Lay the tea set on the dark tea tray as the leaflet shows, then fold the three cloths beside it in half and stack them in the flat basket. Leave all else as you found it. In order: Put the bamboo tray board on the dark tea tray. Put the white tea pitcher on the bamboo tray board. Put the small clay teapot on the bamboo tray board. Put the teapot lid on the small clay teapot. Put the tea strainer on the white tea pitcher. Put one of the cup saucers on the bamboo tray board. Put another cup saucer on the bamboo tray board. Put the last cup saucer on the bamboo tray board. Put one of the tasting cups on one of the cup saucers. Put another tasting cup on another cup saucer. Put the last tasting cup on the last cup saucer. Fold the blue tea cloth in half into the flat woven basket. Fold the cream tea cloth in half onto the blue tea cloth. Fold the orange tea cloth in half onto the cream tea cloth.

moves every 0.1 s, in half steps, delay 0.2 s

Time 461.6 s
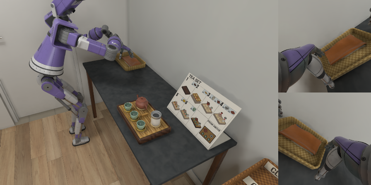C535 R469678643500600500589499546096t515490624i521602626m504604625r487605621e450629554 L442677697501600500412501453096t515510624i521396625m504396625r487396621e350659694

R482494469 L475494483
R482494469 L473494484
R482494469 L473492484
R482492469 L475492483
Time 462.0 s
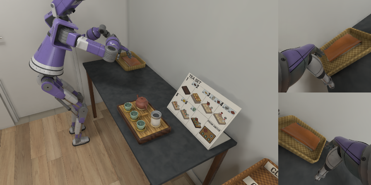C535 R466676637500600500589499546096t515489624i521602626m504604625r487605621e450629549 L437676694500600501411500454096t515511623i521396625m504396625r487395621e348660694

R484492469500502500500 L475494483
R484494471 L476494485
R483494471 L476494485
R482494469 L474494486
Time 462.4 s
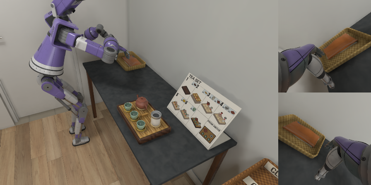C535 R462675629501600500589499546096t515489624i521602626m504604625r487605621e448629541 L430675690500600501411500454096t515511623i521396625m504396625r487395621e343661694

R482494469e498488474 L474492486
R484494471 L478492485
R485494475 L480496486
R489494480 L483496488
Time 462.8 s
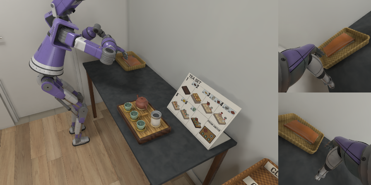C535 R458673624501600500589499546096t515489624i521602626m504604625r487605621e448628537 L426673688500600501411500454096t515511623i521396625m504396625r487395621e340661694

R490496484 L485496491
R493498487 L488498495
R495498489 L493498496
R496498493 L495498497
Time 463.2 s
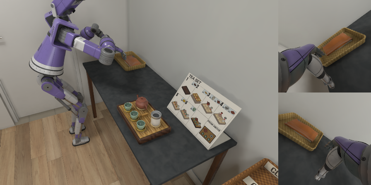C535 R455672619501600500589499546096t515489624i521602626m504604625r487605621e447627532 L422672685500600501411500454096t515511623i521396625m504396625r487395621e338661694

hold
hold
L500500500
hold
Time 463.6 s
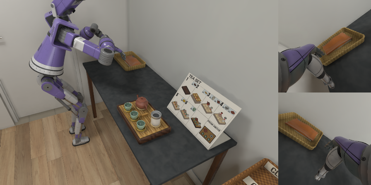C535 R454672617500600500589499546096t515489624i521602626m504604625r487605621e446626531 L420672684500600501411500454096t515511623i521396625m504396625r487395621e337662694

hold
hold
hold
hold
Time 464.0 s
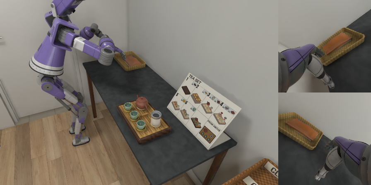C535 R454672617500600500589500546096t515489624i521602626m504604625r487605621e446626531 L420672684500600501411500454096t515511623i521396625m504396625r487395621e337662694

hold
hold
hold
hold
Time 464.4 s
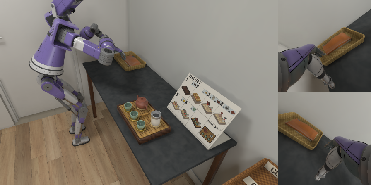C535 R454672617500600500589500546096t515489624i521602626m504604625r487605621e446626531 L420672684500600501411500454096t515511623i521396625m504396625r487395621e337662694

done
